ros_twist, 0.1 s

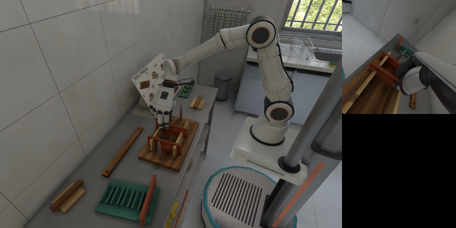R 528 235 114, 1 3 -100, -18 98 3, 6, tips 22 52 177, 34 79 178, 9 79 178, -14 61 79, -31 60 72. Base. Camera 113 884 799, 40 -67 -63, -86 -51 0

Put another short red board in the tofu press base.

twist: {linear: {x: -0.003, y: 0.000, z: -0.028}, angular: {x: 0.00, y: 0.00, z: 0.00}}
gripper: {position: 0.000}
thumb: {thumb_x: 0.000, thumb_y: 0.000, thumb_z: 0.000}
index: {index_x: 0.000, index_y: 0.000, index_z: 0.000}
middle: {middle_x: 0.000, middle_y: 0.000, middle_z: 0.000}
ring: {ring_x: 0.000, ring_y: 0.000, ring_z: 0.000}
little: {little_x: 0.000, little_y: 0.000, little_z: 0.000}
cmd_vel: {linear: {x: 0.000, y: 0.000}, angular: {z: 0.00}}
